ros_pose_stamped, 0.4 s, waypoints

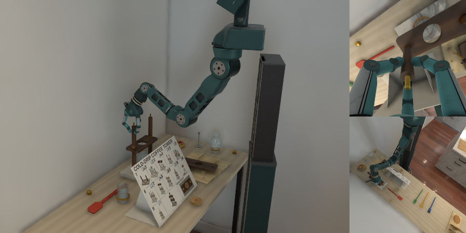R 536 -200 280, 0 0 -100, -98 -19 0, 18, tips 0 -17 151, 14 8 151, -16 9 151. Base. Camera 82 1689 1094, 12 -93 -35, -99 -14 3
pose: {position: {x: 0.5356, y: -0.2001, z: 0.2799}, orientation: {x: 0.772, y: -0.635, z: -0.001, w: 0.000}}
gripper: {position: 0.0177}
thumb: {thumb_x: 0.0000, thumb_y: -0.0170, thumb_z: 0.1507}
index: {index_x: 0.0142, index_y: 0.0082, index_z: 0.1506}
middle: {middle_x: -0.0156, middle_y: 0.0090, middle_z: 0.1513}
base: {forward: 0.0000, left: 0.0000, turn_left: 0.000}

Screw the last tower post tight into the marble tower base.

pose: {position: {x: 0.5369, y: -0.1994, z: 0.2818}, orientation: {x: 0.667, y: -0.745, z: 0.003, w: -0.002}}
gripper: {position: 0.0027}
thumb: {thumb_x: 0.0000, thumb_y: 0.0013, thumb_z: 0.1406}
index: {index_x: -0.0098, index_y: -0.0058, index_z: 0.1346}
middle: {middle_x: 0.0104, middle_y: -0.0060, middle_z: 0.1333}
